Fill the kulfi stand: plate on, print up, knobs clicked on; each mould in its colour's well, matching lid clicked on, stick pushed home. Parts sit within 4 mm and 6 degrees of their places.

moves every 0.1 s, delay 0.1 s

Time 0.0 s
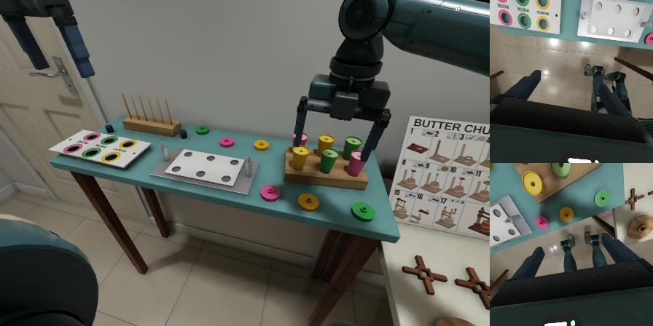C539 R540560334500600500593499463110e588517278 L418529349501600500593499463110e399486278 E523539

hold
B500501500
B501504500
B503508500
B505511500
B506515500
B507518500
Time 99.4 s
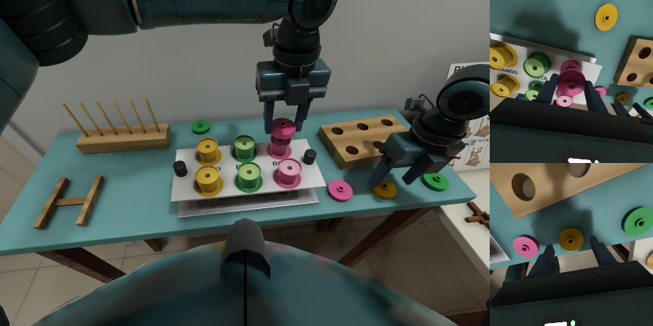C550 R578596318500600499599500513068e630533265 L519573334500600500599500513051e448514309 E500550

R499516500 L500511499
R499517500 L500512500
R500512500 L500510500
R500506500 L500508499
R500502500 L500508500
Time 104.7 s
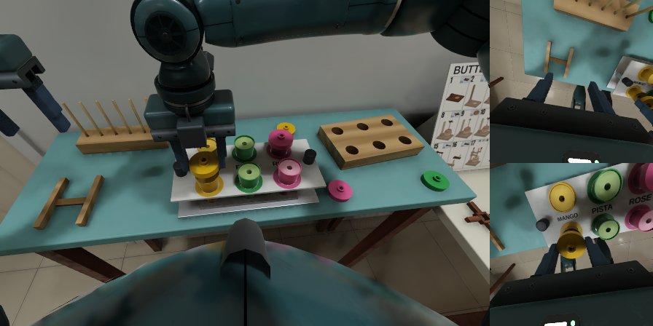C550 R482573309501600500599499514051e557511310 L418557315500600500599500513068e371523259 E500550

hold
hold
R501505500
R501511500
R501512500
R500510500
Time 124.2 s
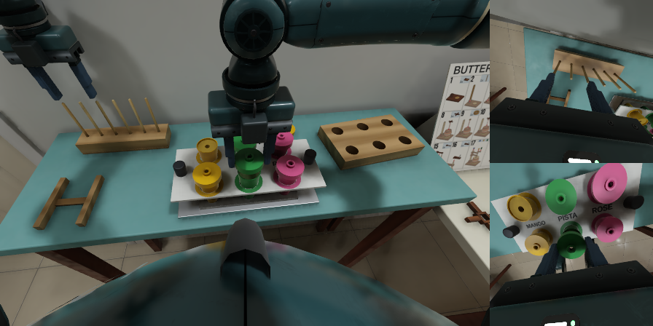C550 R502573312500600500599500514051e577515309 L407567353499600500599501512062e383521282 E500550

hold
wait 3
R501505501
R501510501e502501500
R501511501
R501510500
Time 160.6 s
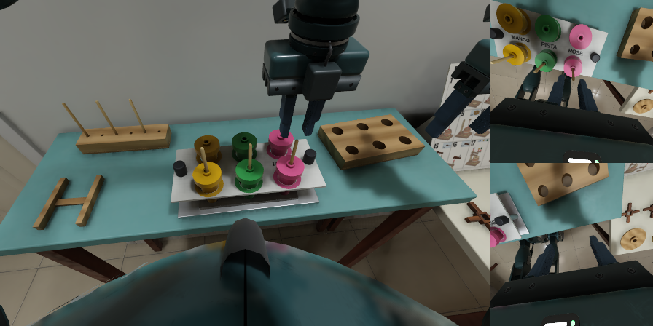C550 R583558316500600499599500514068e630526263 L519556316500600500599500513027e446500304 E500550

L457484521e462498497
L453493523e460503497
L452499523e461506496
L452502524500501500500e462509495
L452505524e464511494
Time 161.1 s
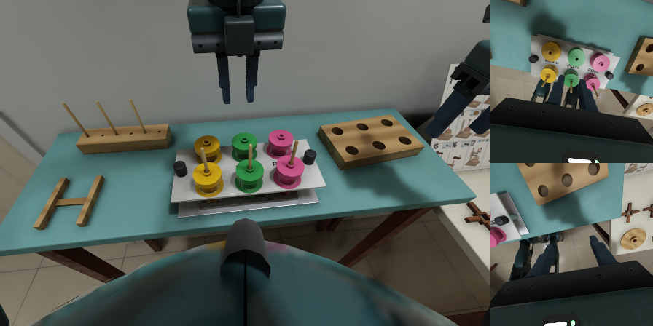C550 R583558316500600499599500514068e630526263 L495550328500600500599500513027e426500302 E500550

L453507523e467510492
L453508523e470511492
L453510523e472512492
L453511523e475512492
L453511523e477512491
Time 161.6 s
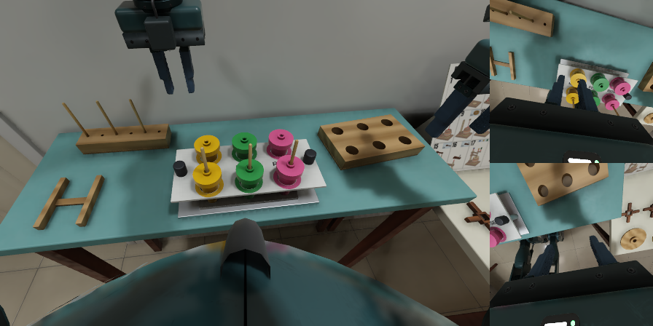C550 R583558316500600499599500514068e630526263 L468555340500600500599500512027e408506297 E500550

L454513523500500500500e480512492
L454515523
L456515521
L459516519
L467515516
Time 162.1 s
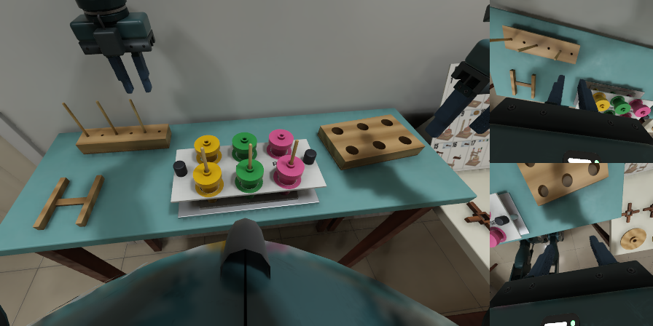C550 R583558316500600499599500514068e630526263 L442562352500600500599500512027e397513293 E500550

L479512511
L490508506
hold
L500501500
hold
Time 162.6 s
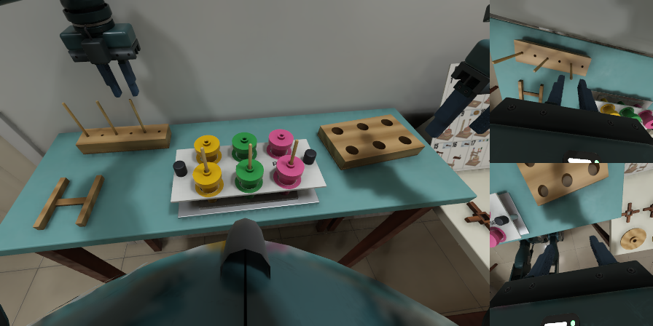C550 R583558316500600499599500514068e630526263 L434567356500600500599500512027e394517292 E500550

hold
hold
L500505500
L500511499
L500517499e499502500
L500519500e500502501
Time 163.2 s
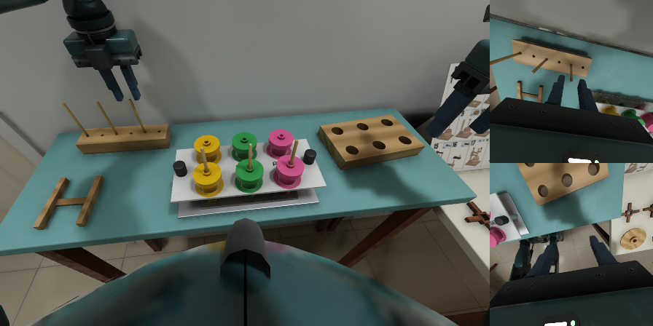C550 R583558316500600499599500514068e630526263 L434570356500600500599500512027e394518292 E500550

L501514500500501501500e500506502
L500509500e500506502
L500504500e500501500
hold
hold
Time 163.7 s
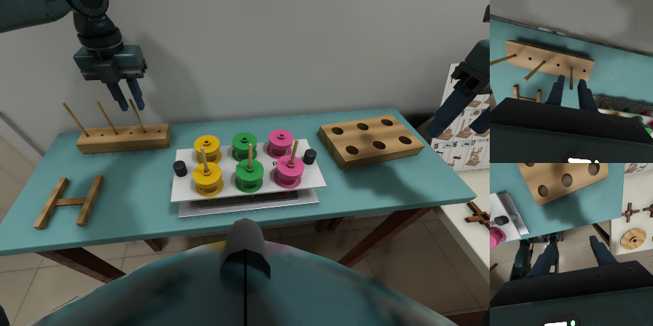C550 R583558316500600499599500514068e630526263 L434576356499600500599501511027e393520292 E500550

hold
L500500500500500499474
hold
L500500500
hold
hold
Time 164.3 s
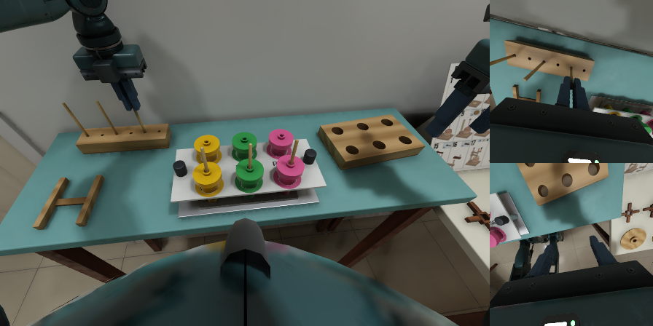C550 R583557316500600499599500514068e630526263 L434576356500600500599500511006e393520292 E500550

hold
L500495500
L500487500
L501477500
L503470499
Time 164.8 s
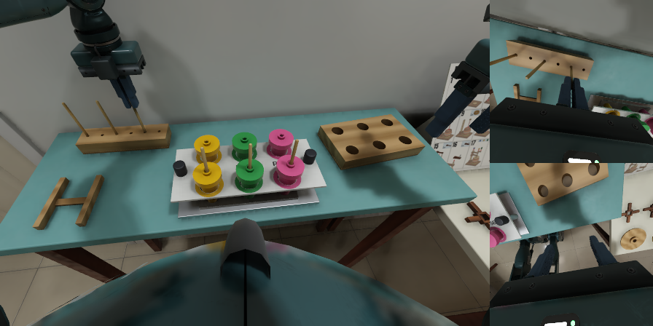C550 R583557316500600499599500514068e630526263 L434573356500600500599500511005e393519292 E500550

L512468496
L526469493
R500500500 L537472490e518482507
L542476488e521481508
L544479487500499500500
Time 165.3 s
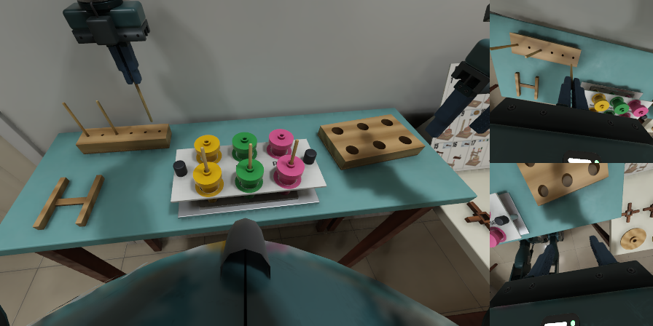C550 R583557316500600499599500514068e630526263 L445557353500600500599500511005e399511294 E500550

L545481487500499500500
L546484487
L546485488
L547485487e531487508
L547487487e533486506
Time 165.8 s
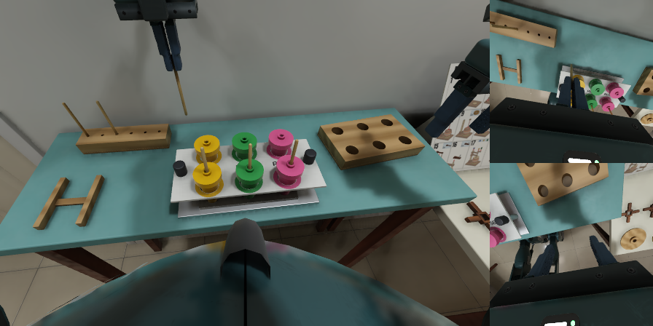C550 R583558316500600499599500514068e630526263 L470547346499600500599501512005e413504299 E500550

L547489487e534489506
L548490486e536491505
L548492486500499500500e538493504
L548495486e539495503
L546500488e537498502
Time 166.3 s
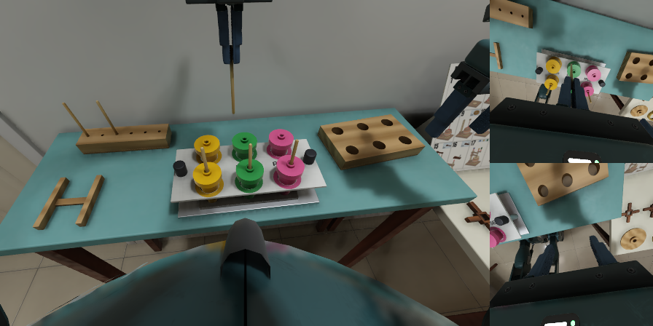C550 R583558316500600499599500514068e630526263 L497540339499600500599501513005e433498302 E500550

L542506489e534500501
L531511491e525503501
L517513495e512505502
L506510499e503504502
L501505500
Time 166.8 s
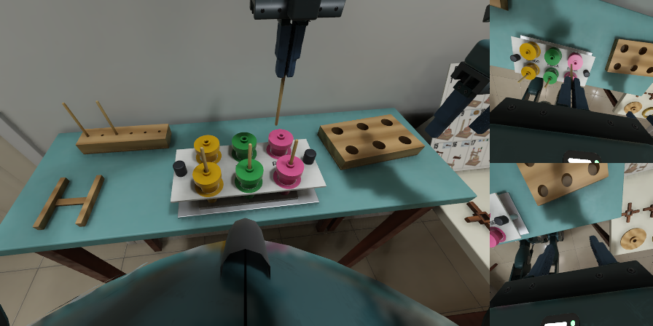C550 R583558316500600499599500514068e630526263 L516544334499600500599501513005e448499303 E500550

L500502500
hold
hold
hold
L505504500
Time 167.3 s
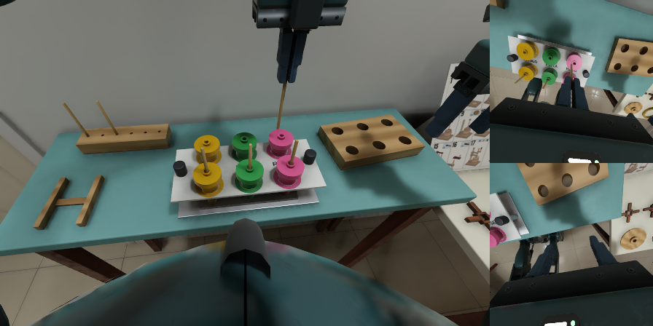C550 R583558316500600499599500514068e630526263 L517546334499600500599501513005e448499304 E500550

L509508500
L507509501
L503510500
L500514500
L499519500
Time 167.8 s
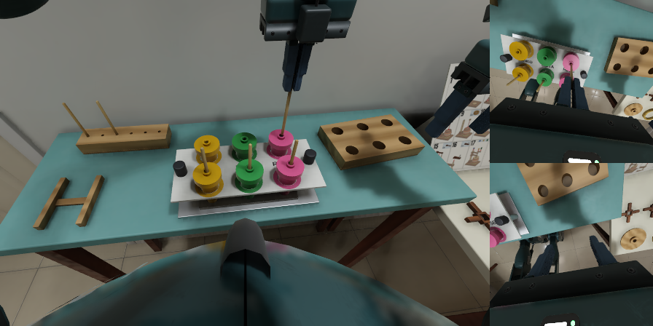C550 R583558316500600499599500514068e630526263 L519550334499600500599501513005e450501304 E500550

L500525500
L500529500e497510505
L500528500e498509504
L500525500e498510504
L500518500e499508503
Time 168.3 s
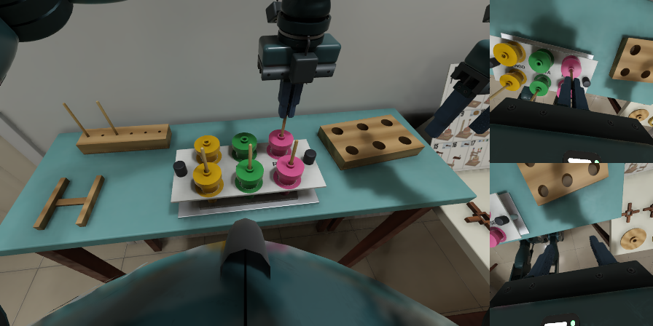C550 R583558316500600499599500514068e630526263 L519565334499600500599501513005e449506307 E500550

L500512500e499505502
L500504500
L500501500
L500500500499500500500
hold
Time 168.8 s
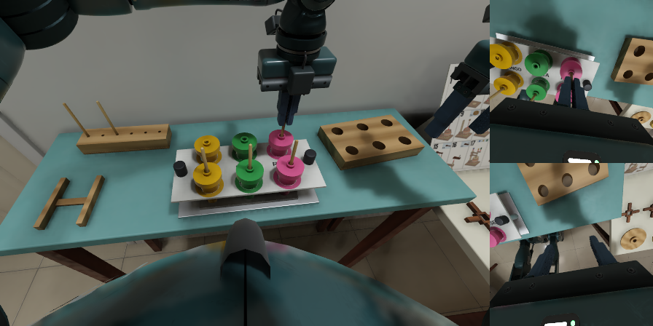C550 R583558316500600499599500514068e630526263 L519568334499600500599501513005e449509308 E500550

hold
L500500500500500500522
hold
L500500500
hold
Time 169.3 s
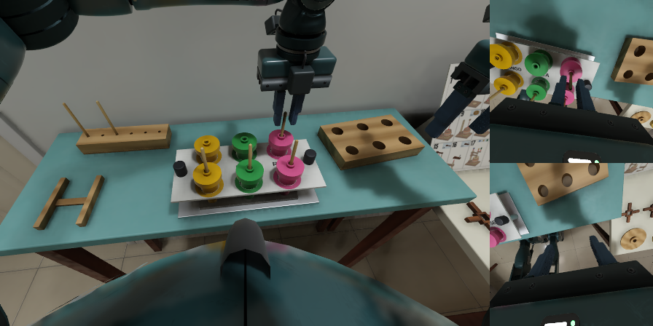C550 R583558316500600499599500514068e630526263 L519568334499600500599501513024e449509308 E500550

L500498500
L500491500
L499481500
L495471501
L488466503
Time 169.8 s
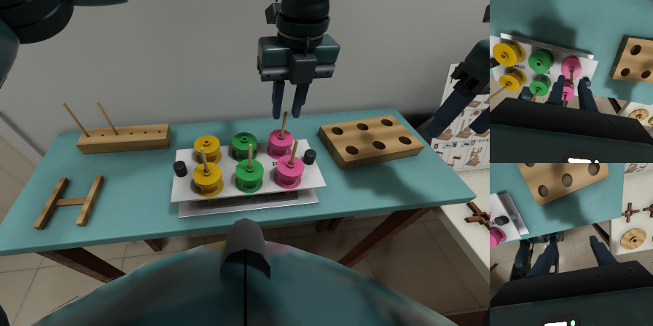C550 R583558316500600499599500514068e630526263 L519562334499600499599501513027e449507307 E500550

L473469506e479485494
L460478508e467488494
L453486510e460495495
L450492510e458499494
L449497510e458502493
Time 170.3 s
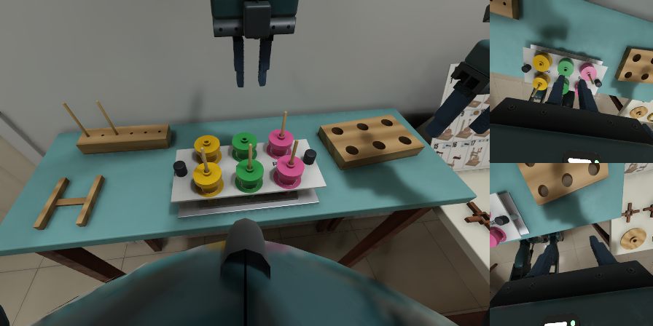C550 R583558316500600499599500514068e630526263 L500549338500600500599500513027e435501304 E500550

L449500511500501500500e460505492
L449503511e462507491
L449505510e464507489
L449506510
L450506511
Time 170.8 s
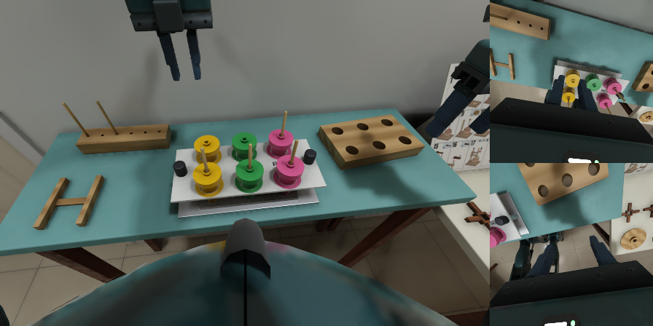C550 R583558316500600499599500514068e630526263 L471550343500600500599500512027e413504299 E500550

L449508511
L450509511
L450511510e475510486
L450512510e478508486
L451513510e480510487
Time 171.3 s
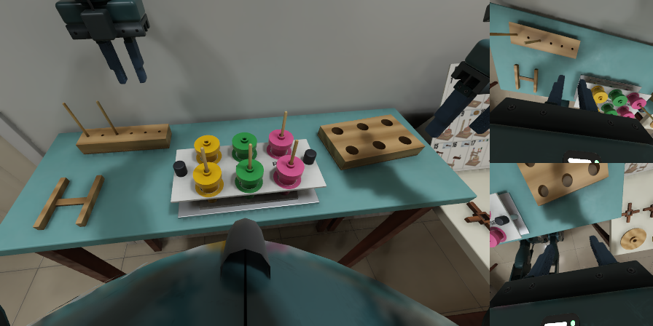C550 R583558316500600499599500514068e630526263 L442555349500600499599500512027e397510291 E500550

L452516510e483512489
L455517510e486512491
L462518508e489510493
L474516505
L486512503
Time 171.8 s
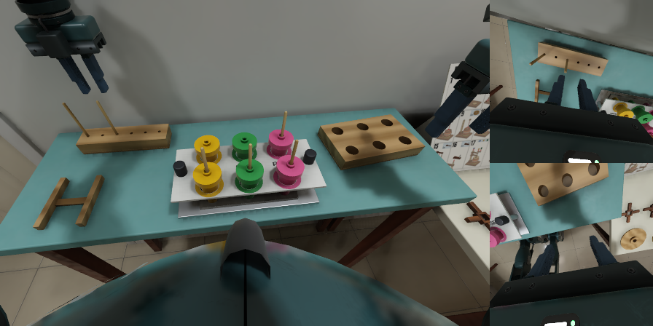C550 R583558316500600499599500514068e631526263 L418564353500600499599500512027e388516285 E500550

L495507501
L499503500
hold
hold
hold
L501506500500501500500
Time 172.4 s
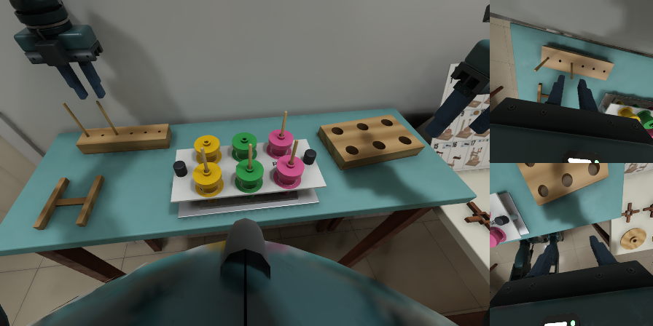C550 R583558316500600499599500514068e630526263 L416567354500600499599500512027e386518284 E500550

L501512500
L501517500
L500519500
L500515500
L500509500
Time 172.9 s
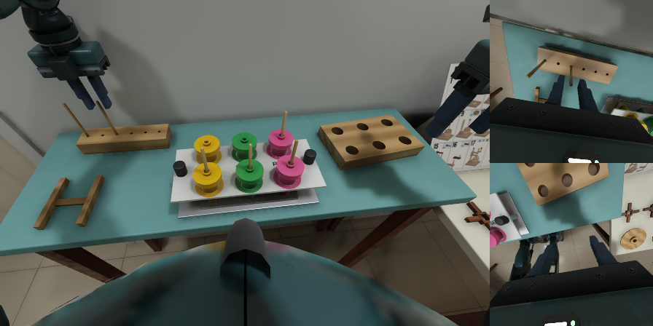C550 R583558316500600499599500514068e630526263 L416575354500600499599501511027e386521285 E500550

L500504500
hold
hold
L500500500500500500474
hold
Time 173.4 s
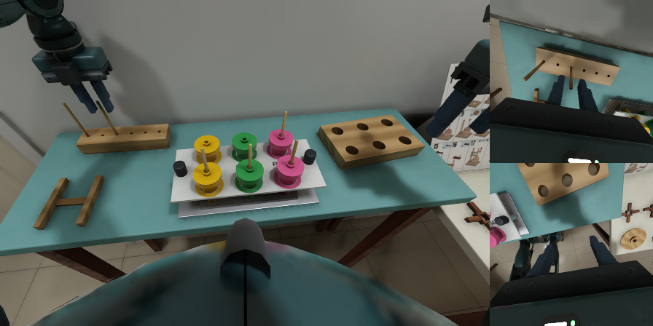C550 R583558316500600499599500514068e630526263 L416576354500600499599500511026e386522285 E500550

hold
hold
hold
hold
L500499500
L500491500
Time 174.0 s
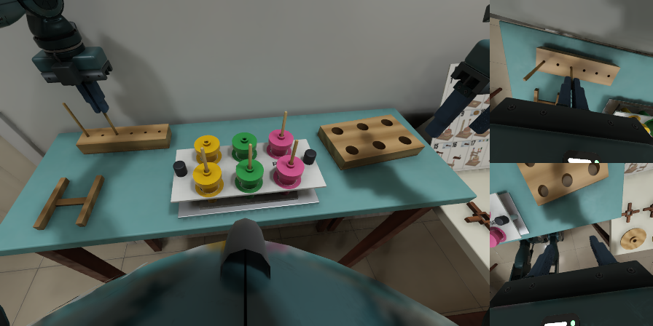C550 R583558316500600499599500514068e630526263 L416576354500600499599501511005e386522285 E500550

L500482500
L502473500
L506469499e505485500
L519468495
L531470490
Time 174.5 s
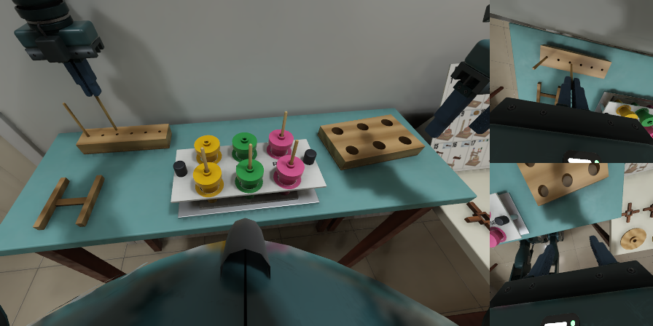C550 R583558316500600499599500514068e631526263 L419563353500600500599500512005e387517285 E500550

L539474488
L543478487
L545480487e516485508
L545482487e518484508
L545484487e520485509
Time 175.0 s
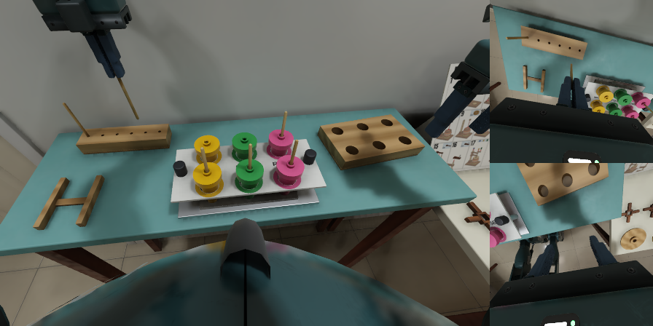C550 R583558316500600499599500514068e630526263 L441550347499600500599501511005e394510288 E500550

L545485487500499499500
L547486486
L547488486
L547489486
L547491486e531487509
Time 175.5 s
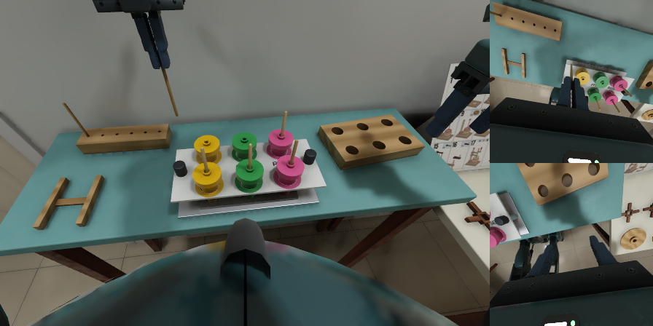C550 R583558316500600499599500514068e630526263 L467543340500600500599500512005e406502294 E500550

L547494486e533487508
L548497486500500500500e534490508
L544502487
L537508489
L523512493
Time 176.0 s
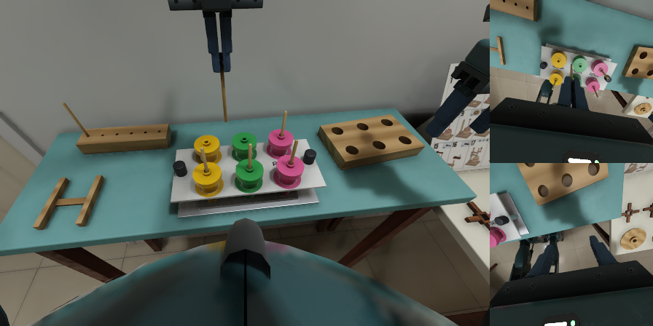C550 R583558316500600499599500514068e630526263 L493541332499600500599501512005e424497299 E500550

L510512497
L503508499
L501503500
L500501500
hold
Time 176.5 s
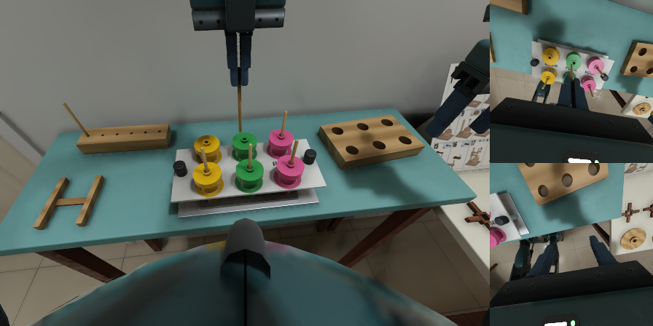C550 R583558316500600499599500514068e630526263 L498545331500600500599500512005e428498301 E500550

hold
hold
L504504501
L507508501
L506510501
L502510500
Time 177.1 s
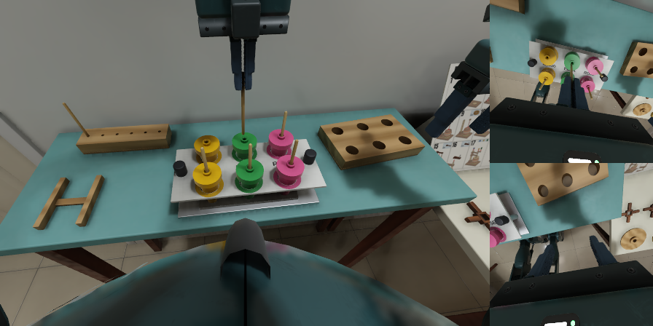C550 R583558316500600499599500514068e630526263 L499548331500600500599500512005e430499302 E500550

L500514500
L499518500
L500524500e498507503
L500529500e498509504
L500528500e498511505
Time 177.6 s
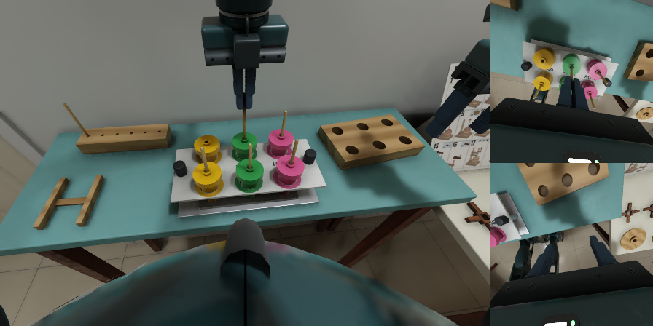C550 R583558316500600499599500514068e630526263 L500558331500600500599500512005e429502304 E500550

L500525500e499509504
L500519500
L500512500
L500504500
L500500500
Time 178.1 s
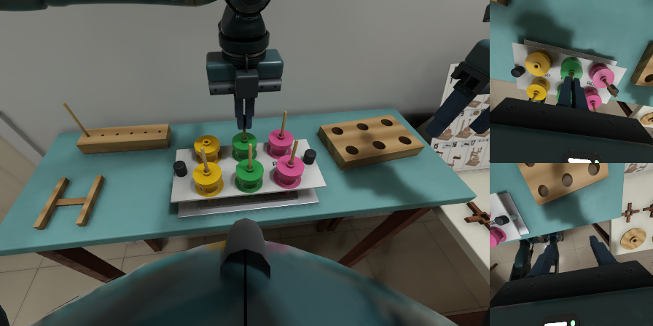C550 R583558316500600499599500514068e630526263 L500568331500600500599500512005e429507306 E500550

hold
hold
hold
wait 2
L500500500500499500522
hold
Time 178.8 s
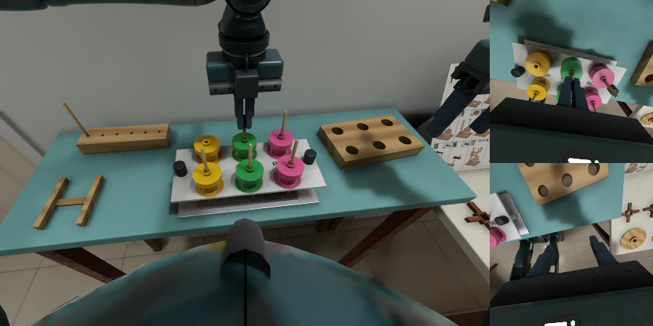C550 R583558316500600499599500514068e630526263 L500568331500600500599500512005e429507306 E500550

hold
hold
L500498500
L500491500
L499481500
